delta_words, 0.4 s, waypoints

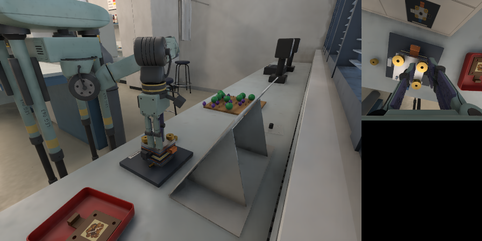R -71 274 464, 0 100 0, -34 0 -94, 29. Base. Camera 386, 0 42 91, 100 1 0

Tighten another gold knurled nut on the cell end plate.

R right 0 ccw 55 B500500500
